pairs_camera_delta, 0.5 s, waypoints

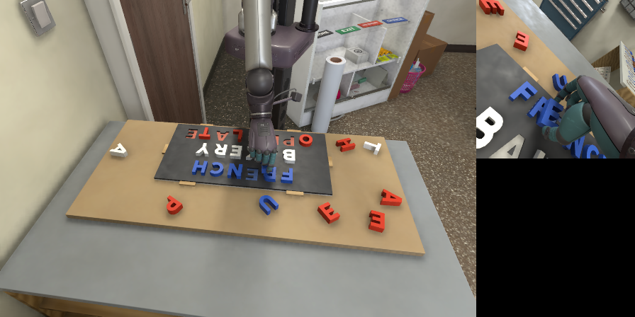R 86 13 833, 2 70 71, 8 71 -70, 31, tips 15 14 124, 15 73 125, 7 45 63, -10 42 56, -22 42 51. Base. Camera 682, -2 -70 -71

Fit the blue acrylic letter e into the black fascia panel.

position x=-41 y=+14 z=+9 rotation rx=+0.0 ry=+7.6 rz=+7.9 grip=-15 thumb thumb_x=+1 thumb_y=+14 thumb_z=-2 index index_x=+1 index_y=-13 index_z=-2 middle middle_x=+0 middle_y=+0 middle_z=+0 ring ring_x=+1 ring_y=-1 ring_z=+0 little little_x=+1 little_y=-1 little_z=+1 | base forward=+0 left=+1 turn_left=+0.0
